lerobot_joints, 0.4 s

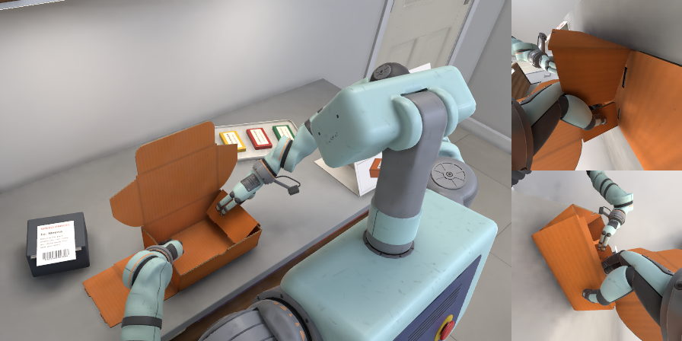R joints 101 59 -124 106 43 15 5, 490 -106 862, 38 22 -90, -10 97 20, 30, tips 13 21 104, 17 65 105, 3 62 106. L joints 18 27 -23 117 53 -62 -53, 492 100 837, 77 0 -64, 0 100 0, 0, tips 9 -29 104, 17 -38 104, 3 -38 104. Torso joints 230. Base. Camera -118 450 1669, 54 -56 -63, -66 -75 10
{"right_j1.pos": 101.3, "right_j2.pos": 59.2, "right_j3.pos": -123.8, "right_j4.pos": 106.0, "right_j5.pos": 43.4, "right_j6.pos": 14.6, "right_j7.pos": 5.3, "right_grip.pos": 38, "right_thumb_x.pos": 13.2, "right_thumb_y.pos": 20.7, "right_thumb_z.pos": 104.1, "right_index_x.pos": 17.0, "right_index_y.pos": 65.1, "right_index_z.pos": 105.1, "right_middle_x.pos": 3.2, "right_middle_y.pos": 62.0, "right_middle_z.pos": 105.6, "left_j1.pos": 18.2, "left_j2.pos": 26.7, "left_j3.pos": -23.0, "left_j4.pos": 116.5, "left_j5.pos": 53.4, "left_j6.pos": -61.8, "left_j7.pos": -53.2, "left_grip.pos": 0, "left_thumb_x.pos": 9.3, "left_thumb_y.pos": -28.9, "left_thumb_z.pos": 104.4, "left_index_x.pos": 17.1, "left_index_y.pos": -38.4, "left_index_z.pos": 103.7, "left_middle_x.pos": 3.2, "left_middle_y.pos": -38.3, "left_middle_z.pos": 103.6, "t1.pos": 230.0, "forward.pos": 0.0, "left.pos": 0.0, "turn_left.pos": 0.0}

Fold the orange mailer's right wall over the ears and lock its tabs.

{"right_j1.pos": 101.2, "right_j2.pos": 57.9, "right_j3.pos": -124.9, "right_j4.pos": 104.1, "right_j5.pos": 42.3, "right_j6.pos": 16.3, "right_j7.pos": 5.4, "right_grip.pos": 19, "right_thumb_x.pos": 11.5, "right_thumb_y.pos": 30.9, "right_thumb_z.pos": 101.3, "right_index_x.pos": 16.9, "right_index_y.pos": 58.0, "right_index_z.pos": 104.3, "right_middle_x.pos": 3.2, "right_middle_y.pos": 58.3, "right_middle_z.pos": 104.5, "left_j1.pos": 18.1, "left_j2.pos": 26.7, "left_j3.pos": -23.2, "left_j4.pos": 116.5, "left_j5.pos": 53.2, "left_j6.pos": -61.2, "left_j7.pos": -53.9, "left_grip.pos": 1, "left_thumb_x.pos": 12.6, "left_thumb_y.pos": -62.8, "left_thumb_z.pos": 87.0, "left_index_x.pos": 15.3, "left_index_y.pos": -18.4, "left_index_z.pos": 90.8, "left_middle_x.pos": 5.1, "left_middle_y.pos": -27.5, "left_middle_z.pos": 96.2, "t1.pos": 229.8, "forward.pos": 0.0, "left.pos": -0.1, "turn_left.pos": 0.0}
